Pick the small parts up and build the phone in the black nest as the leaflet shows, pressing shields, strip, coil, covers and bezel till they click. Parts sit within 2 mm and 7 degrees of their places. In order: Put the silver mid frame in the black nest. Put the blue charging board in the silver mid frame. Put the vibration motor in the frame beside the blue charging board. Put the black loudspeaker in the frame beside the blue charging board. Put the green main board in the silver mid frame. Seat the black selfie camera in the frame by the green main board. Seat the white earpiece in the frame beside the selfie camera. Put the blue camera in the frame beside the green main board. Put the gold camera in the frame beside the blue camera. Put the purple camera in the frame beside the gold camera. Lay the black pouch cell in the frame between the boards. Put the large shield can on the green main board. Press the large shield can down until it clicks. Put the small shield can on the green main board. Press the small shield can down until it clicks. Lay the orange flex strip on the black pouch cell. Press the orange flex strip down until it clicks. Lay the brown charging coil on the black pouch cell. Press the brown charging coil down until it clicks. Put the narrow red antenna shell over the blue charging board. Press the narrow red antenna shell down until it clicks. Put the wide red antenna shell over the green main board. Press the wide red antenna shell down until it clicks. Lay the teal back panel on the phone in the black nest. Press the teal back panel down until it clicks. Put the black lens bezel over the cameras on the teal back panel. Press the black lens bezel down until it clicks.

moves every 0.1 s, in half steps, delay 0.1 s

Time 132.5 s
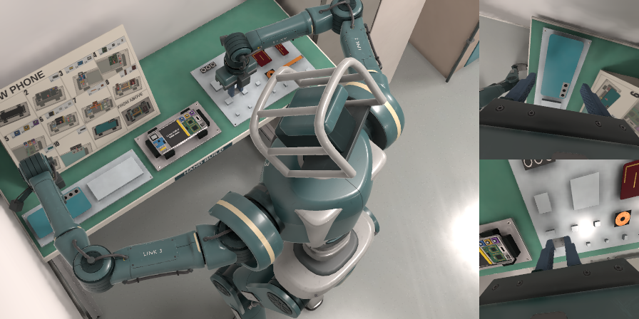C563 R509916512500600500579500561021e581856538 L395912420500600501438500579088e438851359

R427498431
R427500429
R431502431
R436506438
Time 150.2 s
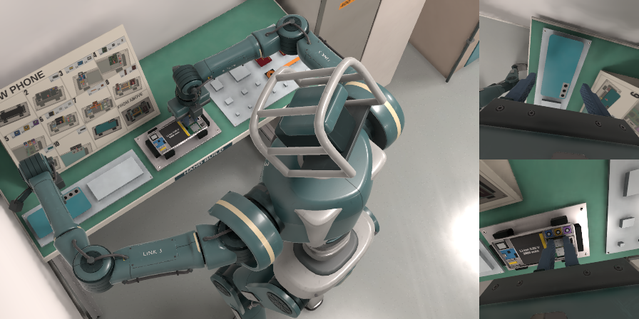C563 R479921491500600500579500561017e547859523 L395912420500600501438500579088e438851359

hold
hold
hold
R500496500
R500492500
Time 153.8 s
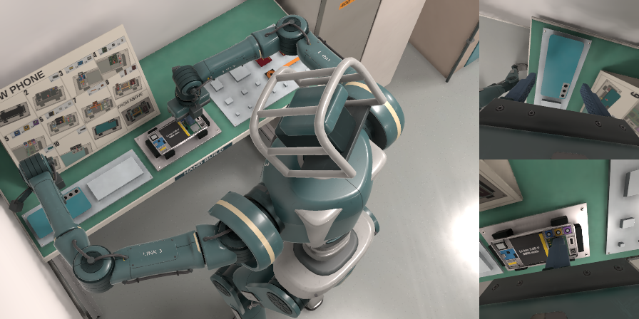C563 R479922491500600500579500561000e546860523 L395912420501600501438500579088e438851359

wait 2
R504490502
R510476507500500500540
R532470526500500500540
R557476544500500500540
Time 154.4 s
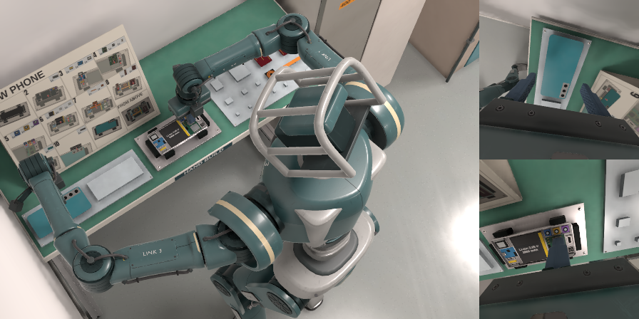C563 R480919492500600500579500561002e547858524 L395912420501600501438500579088e438851359

R576488559500500500540
R584496566498500500540
R588498566498500500540
R588500566500500498540
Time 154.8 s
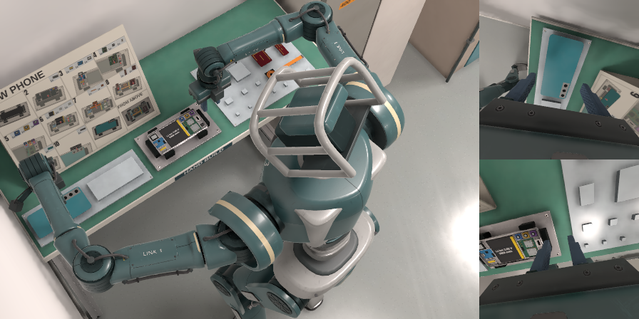C563 R495916504500600500579500561038e564856533 L395912420501600501438500579088e438851359

R588502568500500498540
R588502568500500498538
R590500568
R588500566e598488499
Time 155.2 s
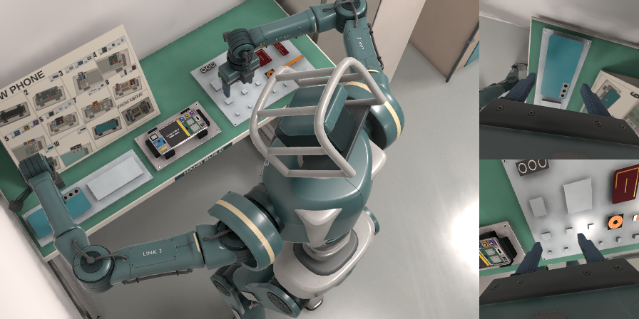C563 R515916519500600500579500561074e587855538 L395912420501600501438500579088e438851359

R588500568e597488493
R590502568e595488486
R590502568
R586502566
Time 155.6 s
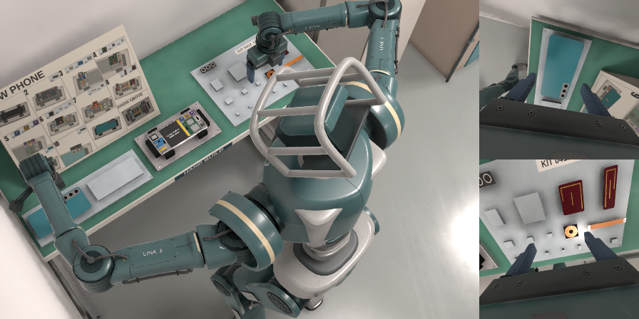C563 R534916533500600500579500561094e609853537 L395912420501600500438500579088e438851359

R576512557
R563522548
R538532529
R517536511
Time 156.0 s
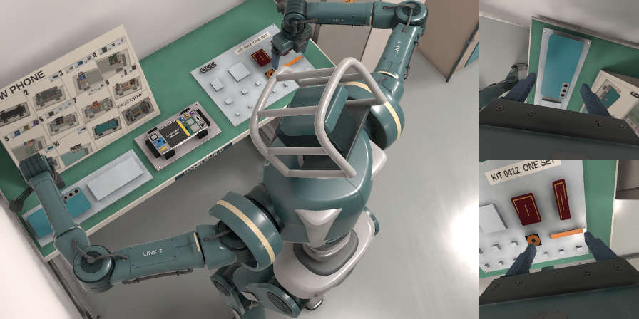C563 R551918546500600500579500561094e623852532 L395912420501600501438500579088e438851359

R506524504
hold
R498502500
hold
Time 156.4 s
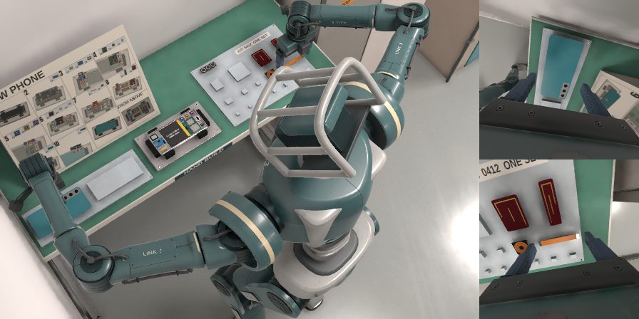C563 R553924548500600500579500561094e624853531 L395912420501600501438500579088e438851359

hold
hold
hold
R500504500500502500496
R500508500
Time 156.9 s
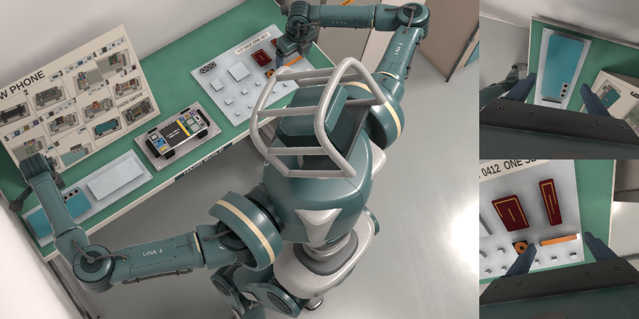C563 R553924548500600500579500561093e624853532 L395912420500600501438500579088e438851359

R500510500
R500510500
R500508500
R500504500
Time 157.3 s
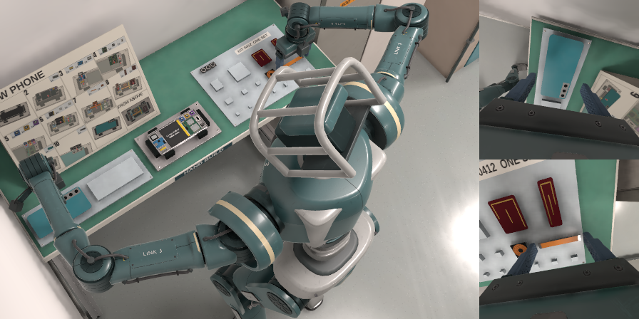C563 R553926548500600500580500560090e624853532 L395912420500600501438500579088e438851359

hold
R500500500500498500488
hold
hold
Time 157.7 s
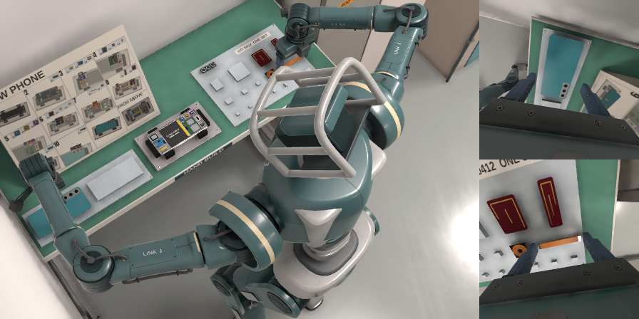C563 R553926548500600500579500561084e624854532 L395912420500600501438500579088e438851359

hold
hold
R500500500500502500495
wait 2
R500488500
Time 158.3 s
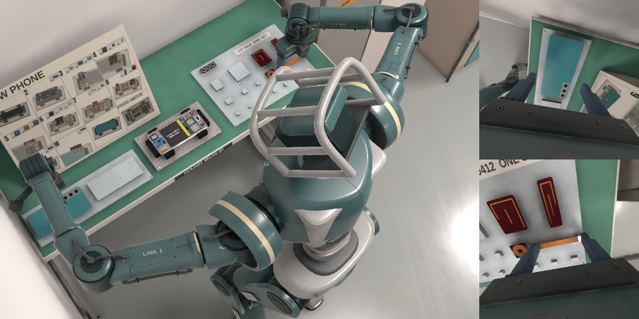C563 R553926548500600500580500560081e624854532 L395912420501600501438500579088e438851359

R496472498
R483458487
R464454471
R441466454
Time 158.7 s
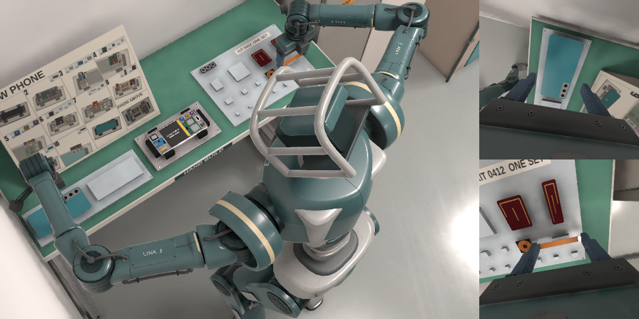C563 R551921547500600500580500560081e624853532 L395912420500600501438500579088e438851359

R426484441e434496524
R420494436
R416498434
R418502434
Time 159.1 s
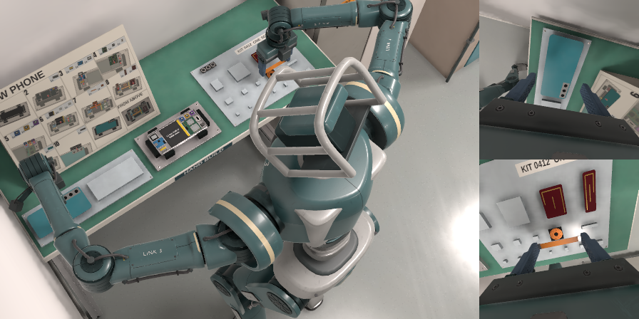C563 R537916535501600500580499561081e610852536 L395912420500600500438500579088e438851359

R420500434
R420500434500498502500
R418500434
R418500434e404500491
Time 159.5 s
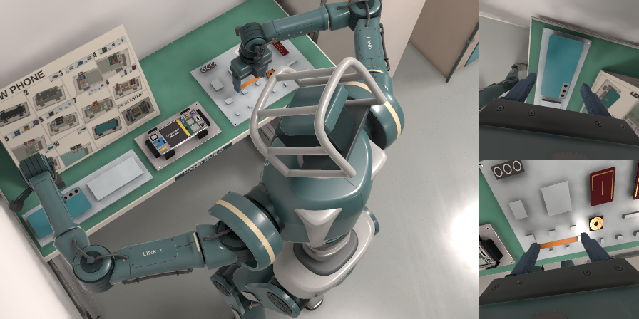C563 R519916520501600500579499561081e591854538 L395912420500600500438500579088e438851359

R420500436
R418500434
R420500434
R420500434
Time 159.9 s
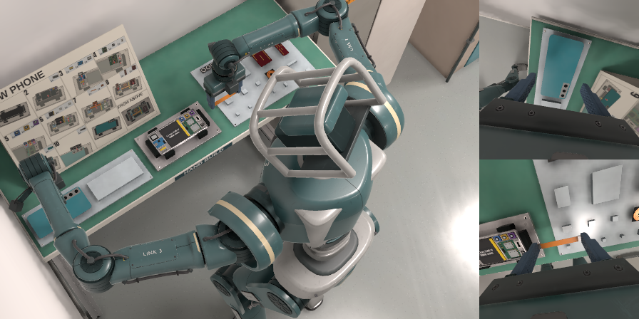C563 R501916506501600500579500561081e569855535 L395912420500600500438500579088e438851359

R420500436
R418500434
R422500437
R430504443
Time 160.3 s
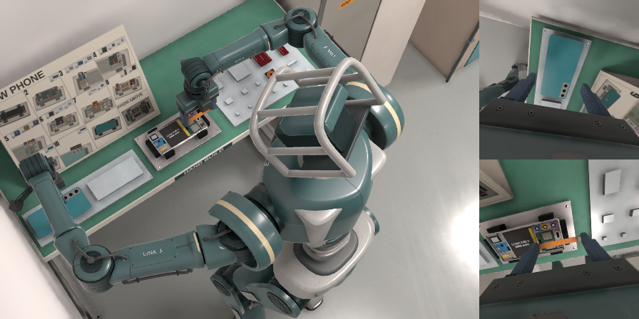C563 R483916491501600500579499561081e549856525 L395912420500600500438500579088e438851359

R441510454
R460518469
R479524485
R492518493
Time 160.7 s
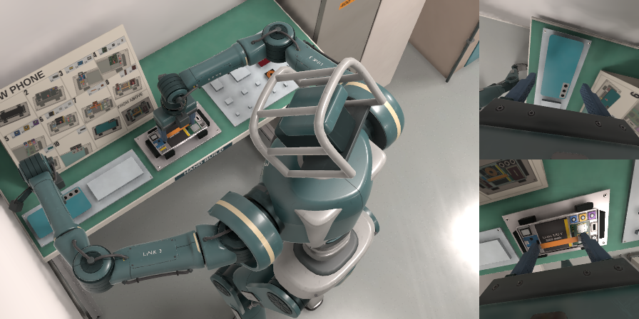C563 R470918481501600500579500561081e537858515 L395912420500600501438500579088e438851359

R498508498
hold
hold
hold
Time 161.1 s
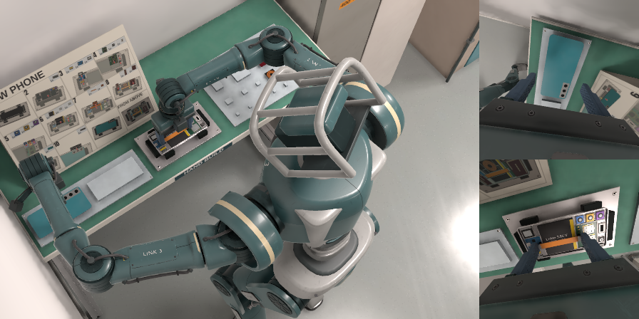C563 R469921480500600500579500561081e536859513 L395912420501600501438500579088e438851359

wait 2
R500502500
hold
R500504500
hold
R500502500
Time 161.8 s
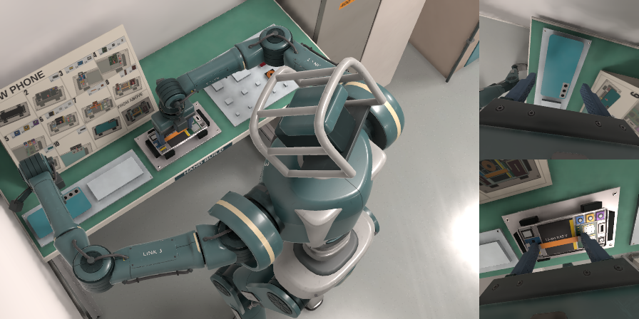C563 R469921480500600500579500561081e536859513 L395912420501600501438500579088e438851359

R500500500500500500510
R500500500500500500505
hold
hold
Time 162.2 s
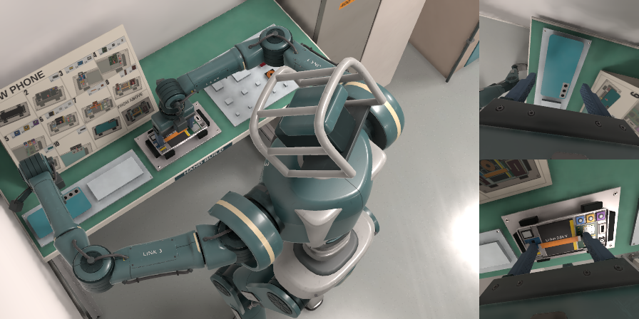C563 R469921480500600500579500561089e536860513 L395912420500600501438500579088e438851359

hold
R500498500
R500494500
R500490500
R500490500
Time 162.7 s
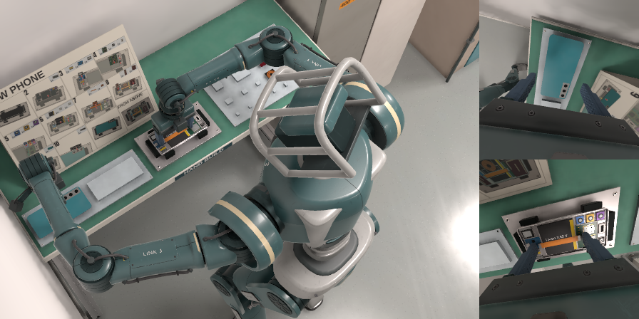C563 R469921480500600500579500561086e536859513 L395912420501600501438500579088e438851359

R500494500
hold
hold
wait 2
R500502500500500500480
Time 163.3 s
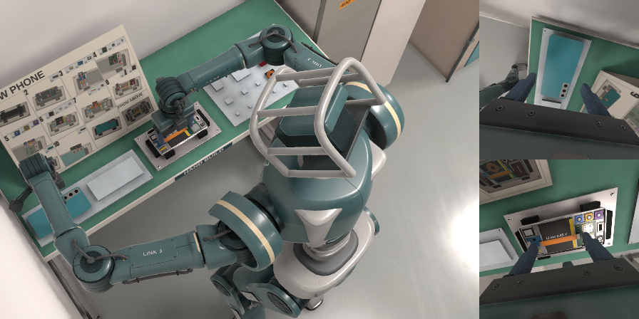C563 R469919480500600500579500561086e536859514 L395912420500600501438500579088e438851359

hold
R500504500
R500506500
R500506500
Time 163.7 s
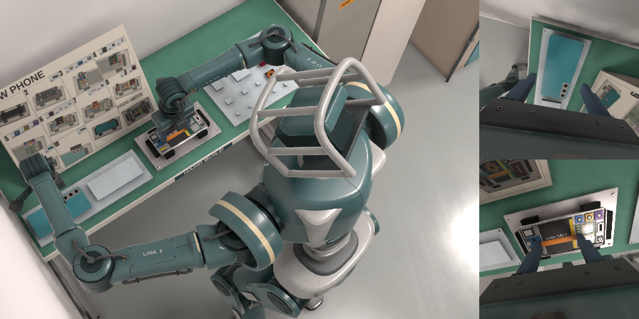C563 R469920480500600500579500561066e536859514 L395912420500600501438500579088e438851359

R500504500
R500504500
R500504500
hold
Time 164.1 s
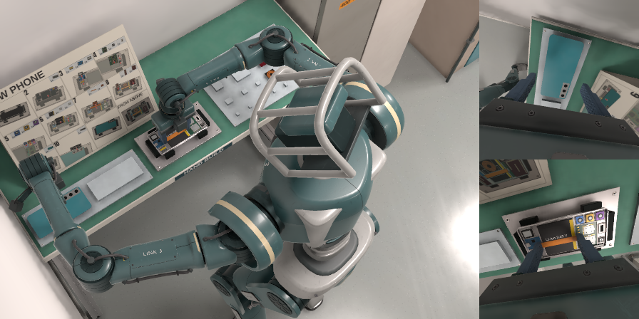C563 R469921480500600500579500561066e536859513 L395912420500600501438500579088e438851359

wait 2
R500506500
R500510500
R500514500
R500518500
R502522500
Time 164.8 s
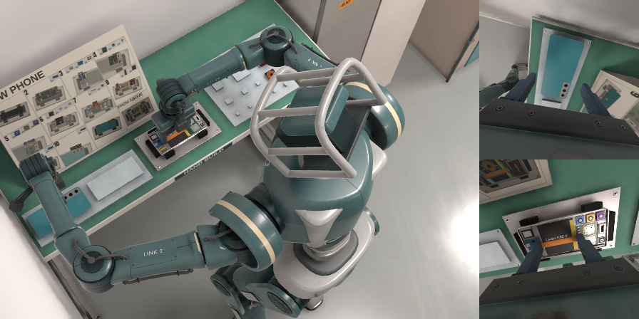C563 R469921480500600500579501561066e536860513 L395912420500600501438500579088e438851359

R502524500
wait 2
R500518500
R500512500
R500506500
R500504500500500500500
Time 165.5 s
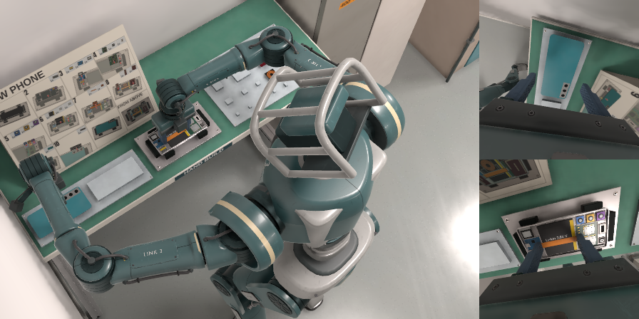C563 R469921480500600500579500561066e536860513 L395912420500600501438500579088e438851359

R500502500
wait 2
R502490502
R508478507500500500477
R528472524
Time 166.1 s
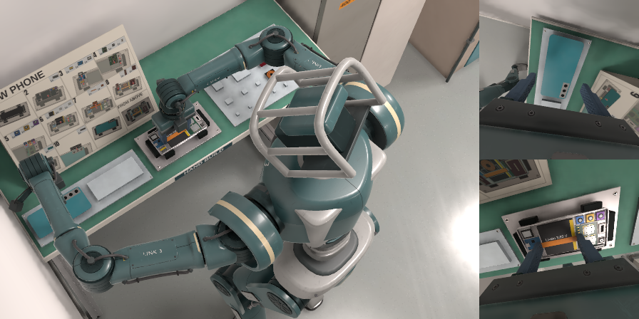C563 R470921480500600500579500561066e536859514 L395912420501600501438500579088e438851359

R553478544
R570488559
R580496566
R582500568
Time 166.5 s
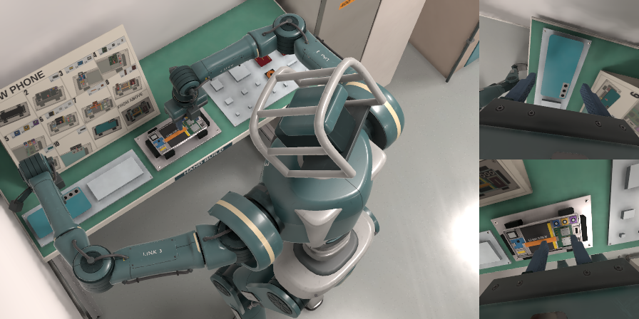C563 R480916488499600500579501561043e546856523 L395912420501600501438500579088e438851359

R582500568
R582500568
R582500568
R582500568500502498500
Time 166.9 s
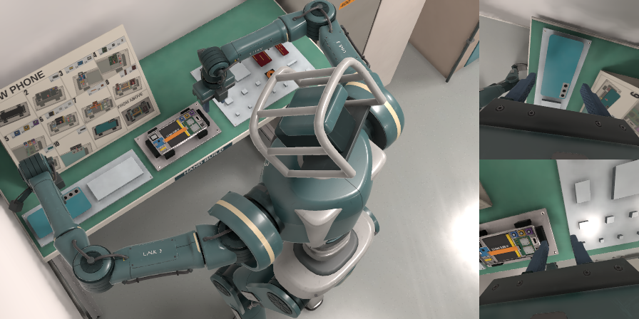C563 R498916503499600500579501561043e566856534 L395912420501600501438500579088e438851359

R584502568
R582502566
R584500568
R582500568
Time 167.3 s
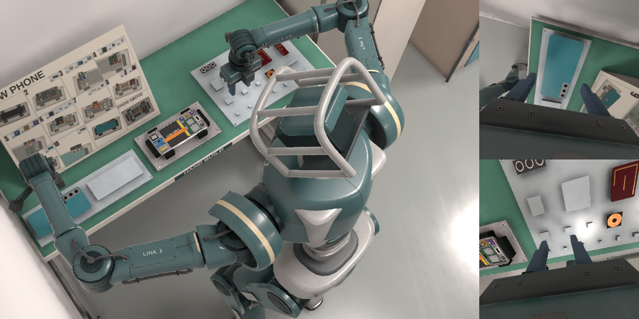C563 R516916518499600500580500561043e588855538 L395912420501600501438500579088e438851359

R580504566
R568514557
R557526546e553496490
R534534526
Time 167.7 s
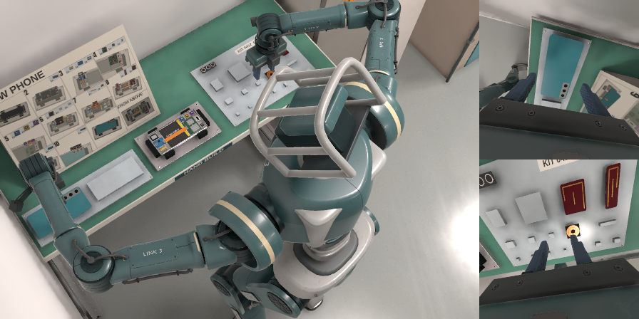C563 R533917532499600500580500561043e607854537 L395912420501600501438500579088e438851359

R515532511
R504522502
hold
R500502500
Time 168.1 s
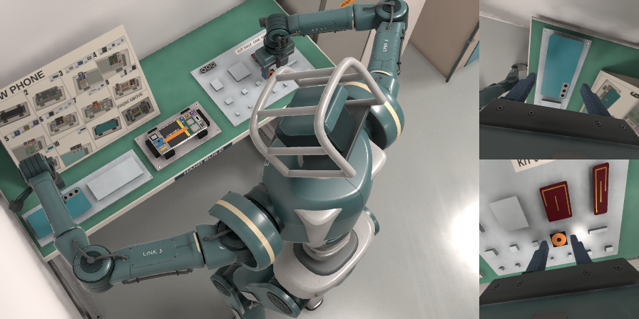C563 R537923536500600500580500561043e611854536 L395912420501600501438500579088e438851359

hold
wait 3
R500504500498500500496
R500510500
R500512500500498500500
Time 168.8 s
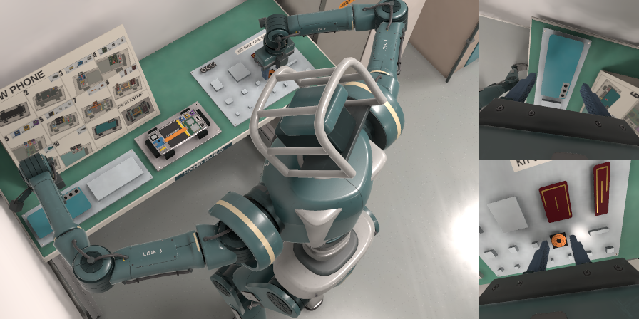C563 R537924536500600499580501560039e611855536 L395912420500600501438500579088e438851359

R500510500
R500506500
R500504500
hold
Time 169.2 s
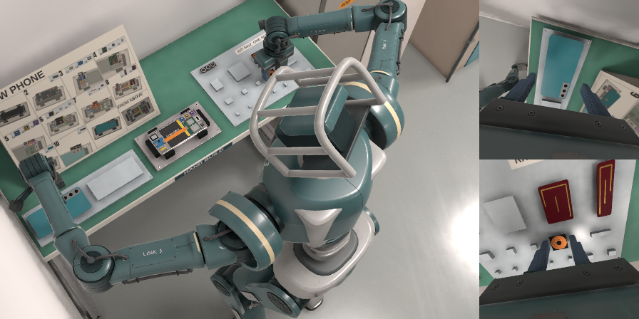C563 R537926536500600500579500561039e611855536 L395912420500600501438500579088e438851359

hold
R500500500500500500488
hold
hold
hold
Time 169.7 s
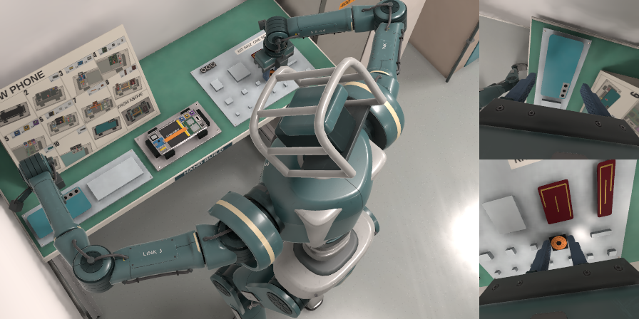C563 R537926536500600500579500561031e611855536 L395912420500600501438500579088e438851359

hold
R498500500500500500496
hold
R500500500
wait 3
